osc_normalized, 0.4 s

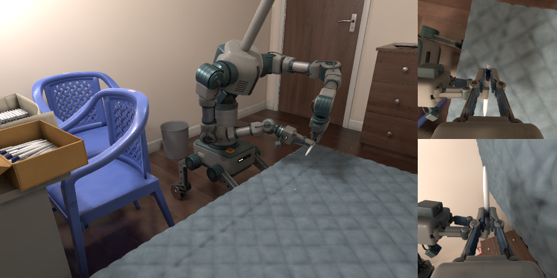R 526 26 119, 97 14 -20, -22 19 -96, 9. L 532 63 140, -23 38 -90, 96 22 -16, 12. Base. Camera 1068 -1167 691, -65 64 -40, 71 71 -2

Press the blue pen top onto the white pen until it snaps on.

[0.000, 0.000, 0.000, 0.000, 0.000, 0.000, 1.00, 0.006, -0.060, -0.014, 0.000, 0.000, 0.000, 1.00, 0.000, 0.000, 0.000]
